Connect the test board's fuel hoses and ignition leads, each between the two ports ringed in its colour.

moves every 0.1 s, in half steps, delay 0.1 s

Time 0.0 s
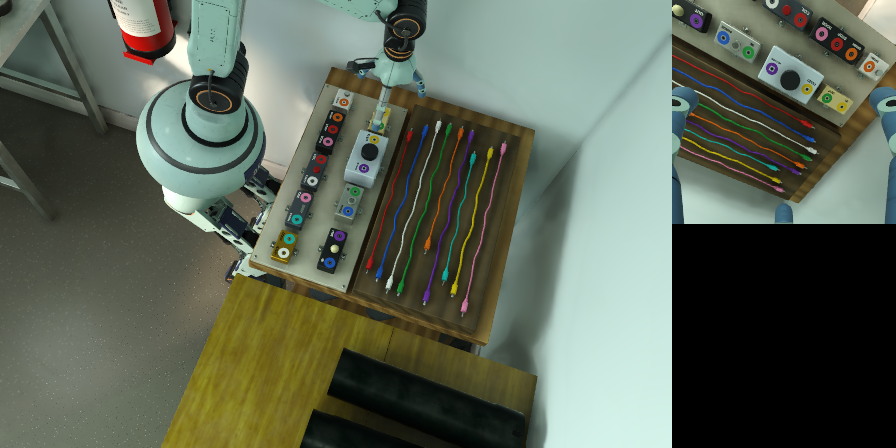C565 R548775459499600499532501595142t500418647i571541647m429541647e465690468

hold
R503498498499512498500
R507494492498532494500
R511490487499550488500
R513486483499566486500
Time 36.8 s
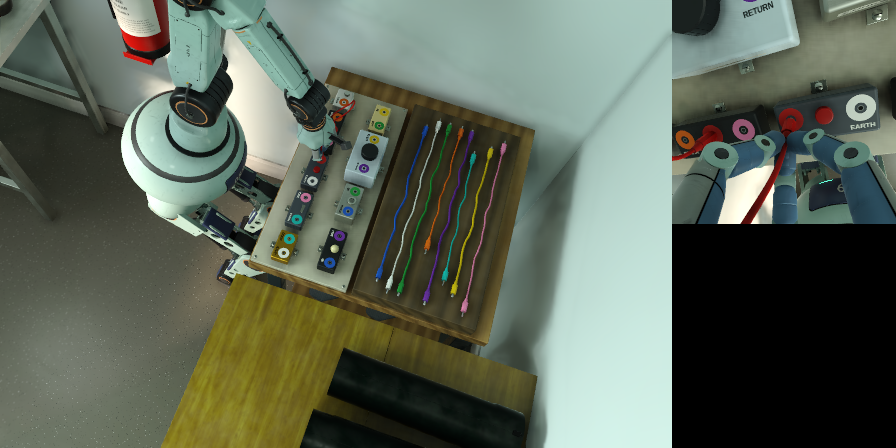C565 R514835462514598512412518456000t500492647i508506646m497503645e452707472

R500504500
hold
hold
R501504502496500505500
R504504502493500510500t500504498i496496498m502498499
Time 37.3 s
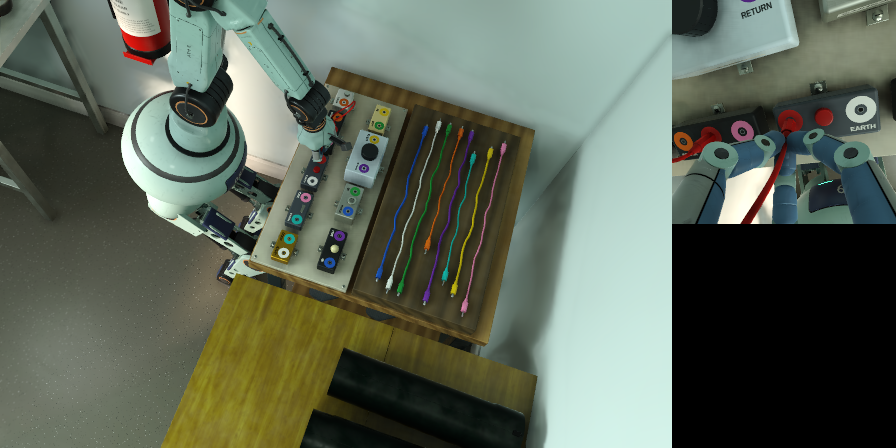C565 R514835462514598512412518456000t500492647i508506646m497503645e452707472

R506502501489500513500t500501499i499497500m498500501
R506504501488500514500t500498500i500498501m495502502
R506504501489500513500
R503504500491500511500m496502501
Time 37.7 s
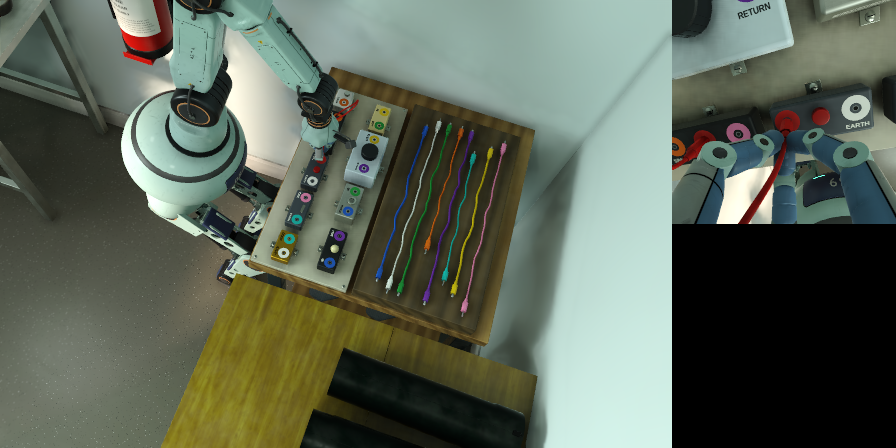C565 R515836462506600505411507455001t500491647i508506646m495503646e455707471

R502502499493500508500t500500499
R500504500m499500500
R500508500t500501499i499498499
R500510500
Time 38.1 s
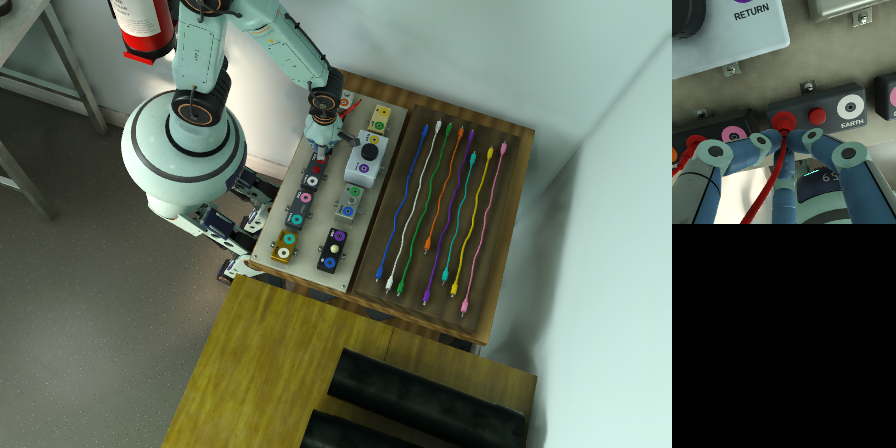C565 R515836461500600500411500455005t500489647i509506647m491505647e458708470

R500512500i499497499
R500514500
R497514500t500502500
R496518501t500501499m502499499
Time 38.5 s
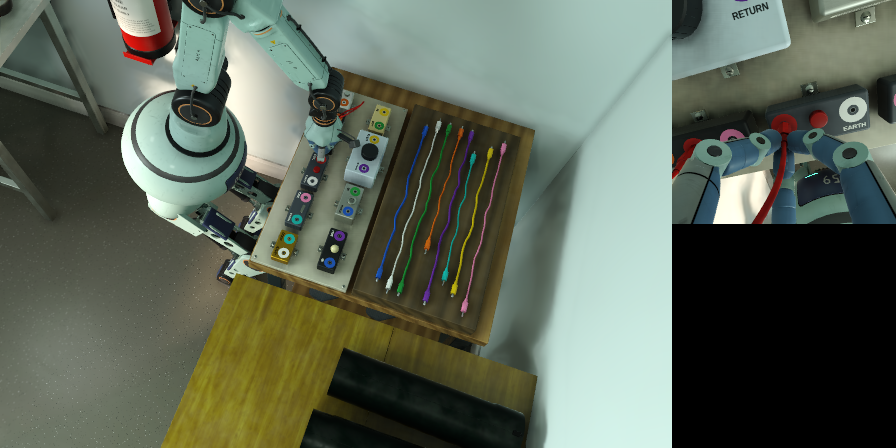C565 R515837461501600500411501455005t500489646i508506646m491505647e459708470

R498520501t500505498i495495497m507496497
R498522501t500509495i490492494m511494493
R498522501t500513494i486489491m515492490
R498522501t500510495i489491494m511494493
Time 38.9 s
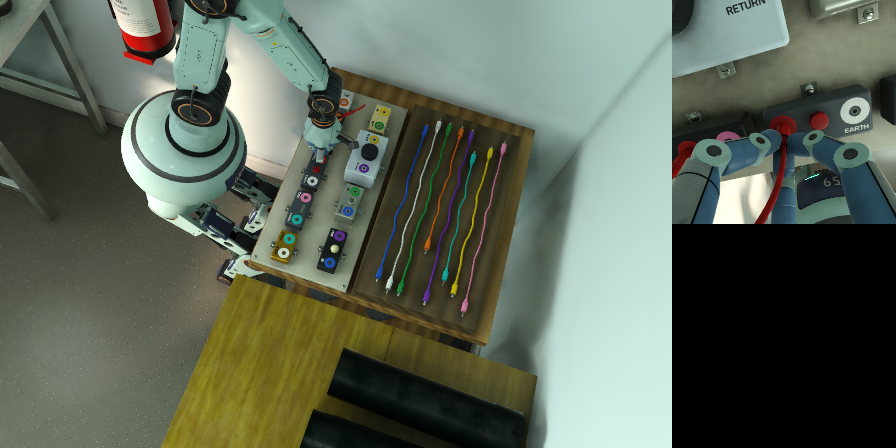C565 R515839461501600500411500455002t500489646i507507645m494503646e460708469

Rt500509496i490491495m509495495
R500520500t500510495i489491494m510495494
R502508499t500511495i488490493m511494494
R503494500t500512494i487490492m512494493
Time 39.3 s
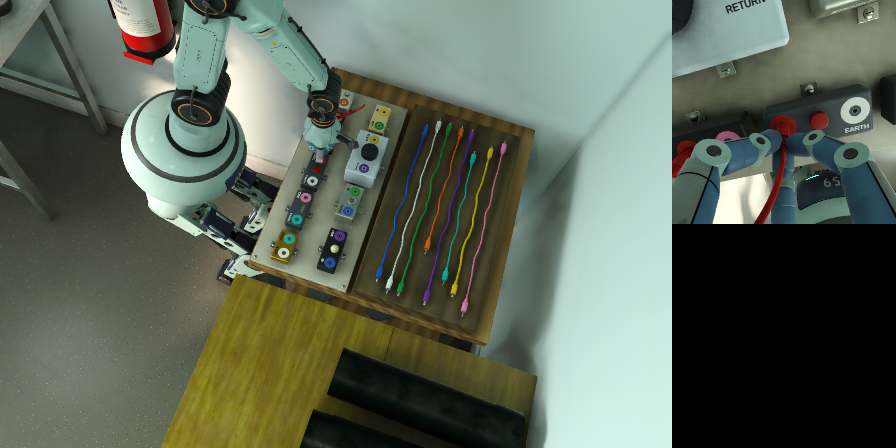C565 R514839462501600500411501455001t500489646i507507645m495502644e460708469

R503494500t500513494i486489491m513493492
Rt500513493i485488489m513492490
R502496499500500500500i485488490m513493491
Rt500511494i487490491m511494492
Rt500495500i503501499m493504501
Rt500481500i510506499m490506499
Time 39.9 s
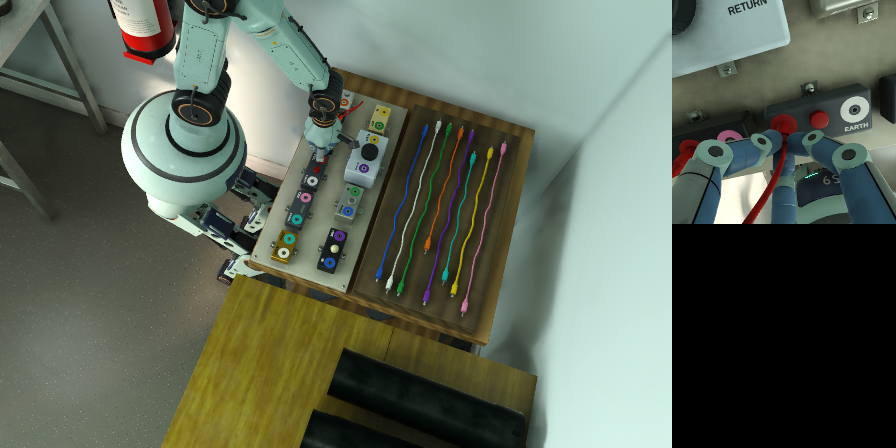C565 R515838462500600500411500455001t500490646i507507646m495503645e460708469

Rt500484498m490506499
Rt500480500i510505500m490506501
Rt500474500i503500501m496502502
Rt500478501i499497501m500500502
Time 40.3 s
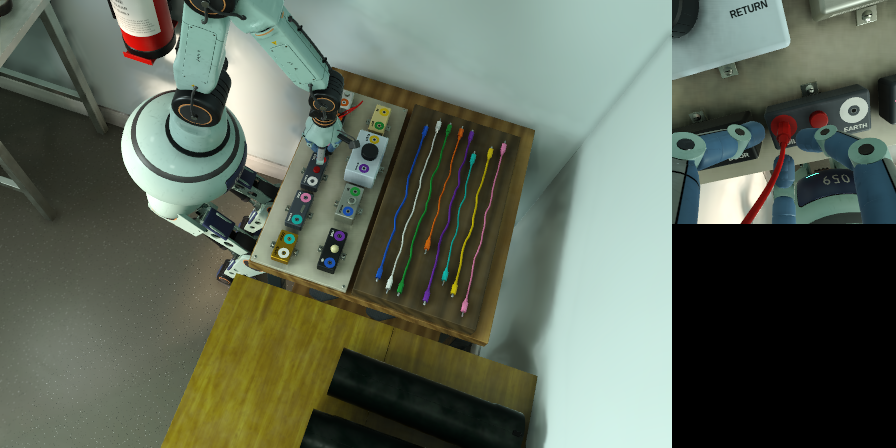C565 R515838461500600500411500455028t500471645i516512645m485509644e460708470

Ri498497501
hold
Ri499499500
hold
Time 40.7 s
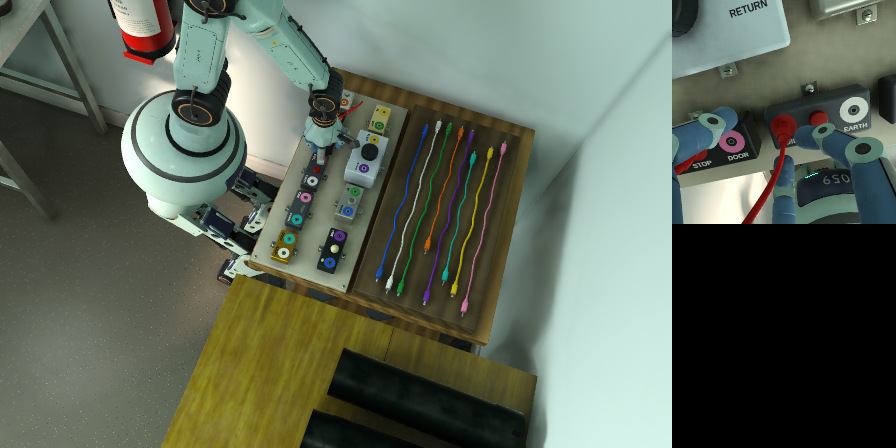C565 R515838461500600500411500455041t500449646i515509646m485509646e460708470

hold
R495476484500496500500
R492450466500490500500
R499428454500474500500
R514418448498456501500
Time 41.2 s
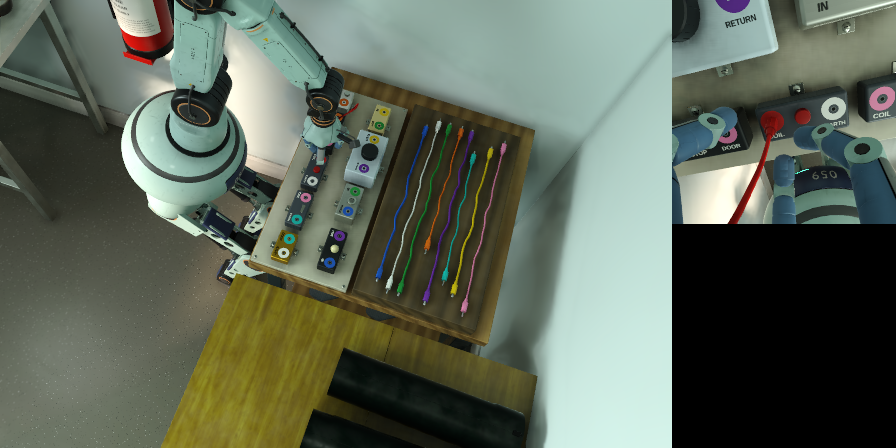C565 R514831457500600500413500450041t500449646i515509646m485509646e455707471

R526424441498444501500
R538438440498442501500
R553450444500444500500
R569460459500446500500
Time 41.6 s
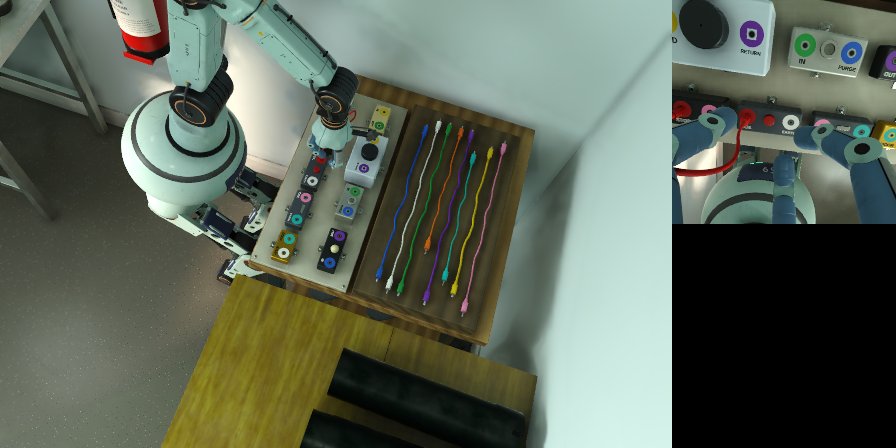C565 R521815444500600500440500420041t500449646i515509646m485509646e451707473

R586474496500460500500
R596488533500480500500
R597496555499490498500
R596500563
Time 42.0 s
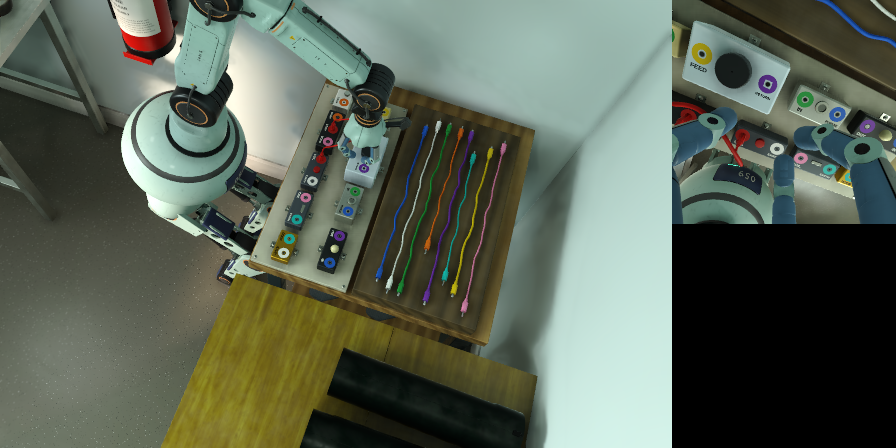C565 R540810446499600501462500408041t500449646i515509646m485509646e463709468

R593502566502498499500
R593502566502498499500
R596502566502498499500
R594506565502498499500
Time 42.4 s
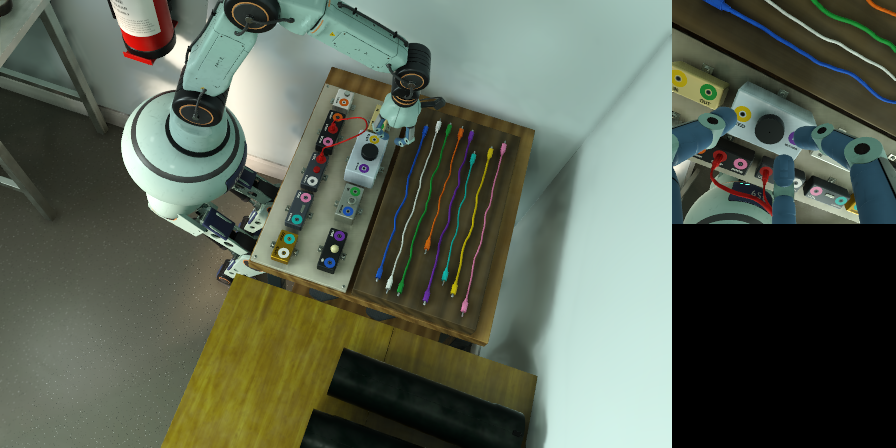C565 R560810460499600500464500407041t500449646i515509646m485509646e478714467

R593518563500498497500
R589534561500496497500
R579556554
R569574546502498499500
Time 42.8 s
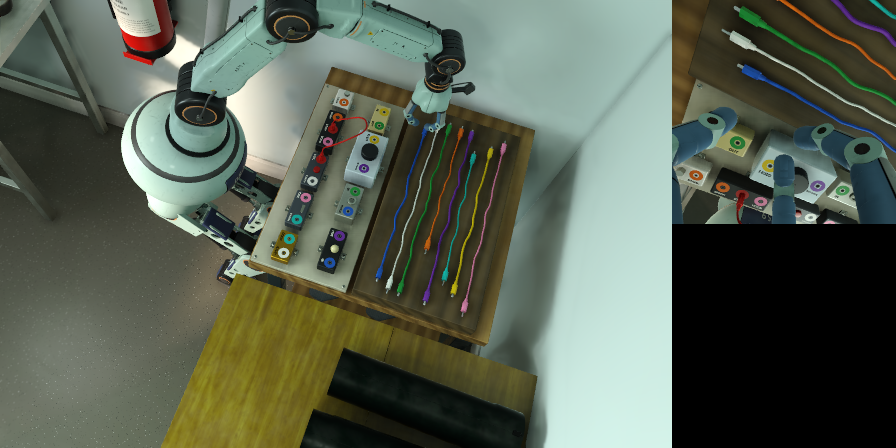C565 R580816473499600500467500406041t500449646i515509646m485509646e496723470

R554576537502498499500
R539566526
R527552520500498497500
R518534514
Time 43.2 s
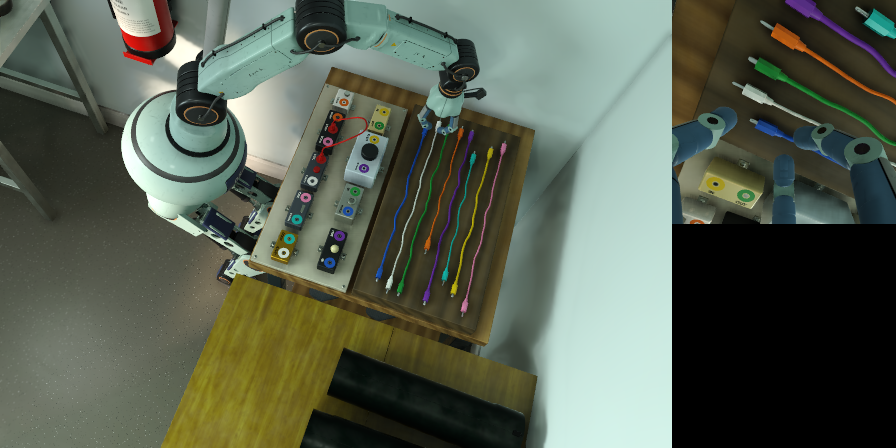C565 R591831481499600501468500405041t500449646i515509646m485509646e510735474

R510520507
R506508501
R502502499
hold
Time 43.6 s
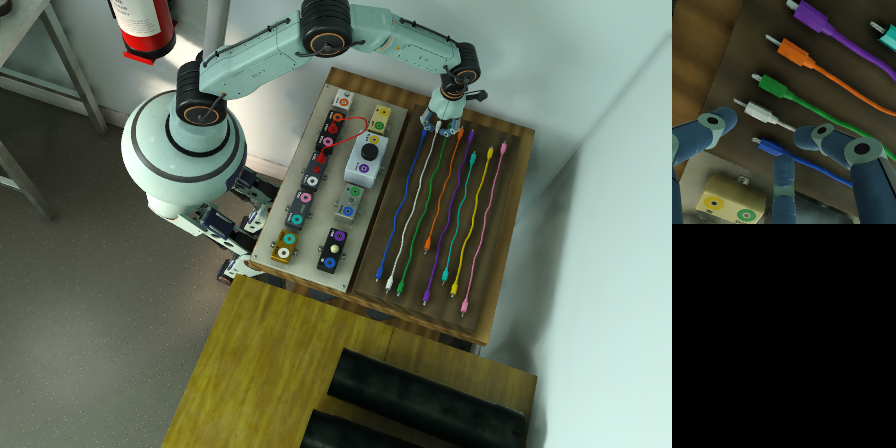C565 R593835482500600501468501405041t500449646i515509646m485509646e513738475

hold
R503516500
R506530501
R504528499
R502520499
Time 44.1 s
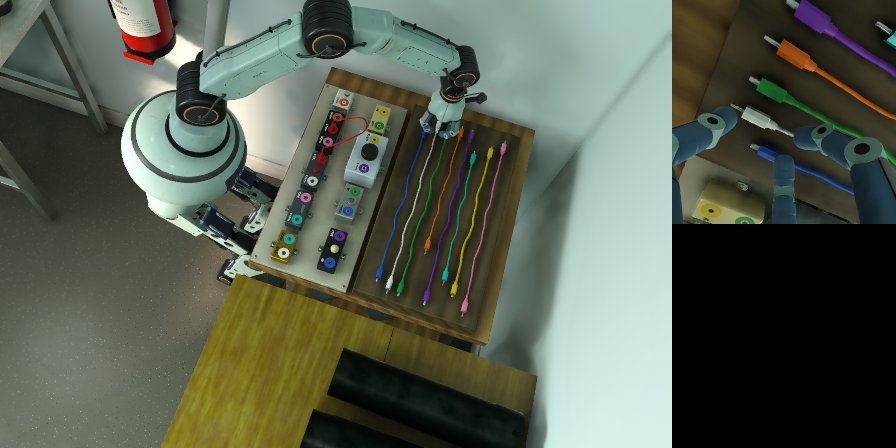C565 R593838482500600501468501405041t500449646i515509646m485509646e514739475

R500516500
R501512504
R501508504
R501506502
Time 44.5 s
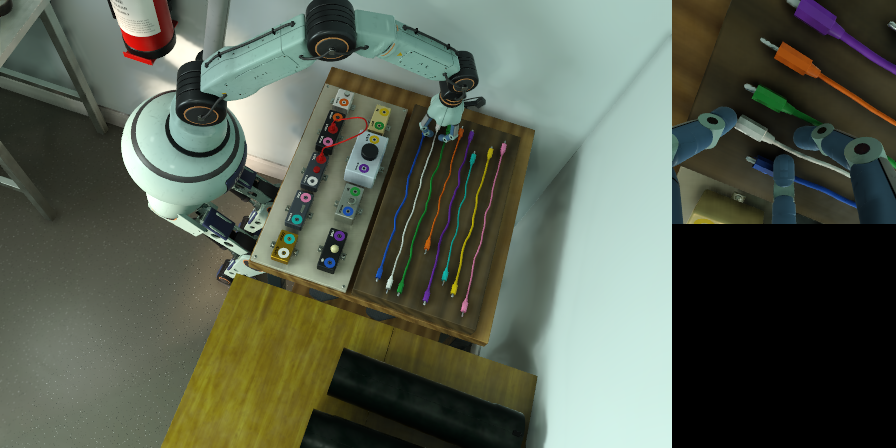C565 R593842483500600501468501405041t500449646i515509646m485509646e515741475

R500504500t500501501
R500504500
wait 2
Rt500501500i497498500m503498500
Rt500501499
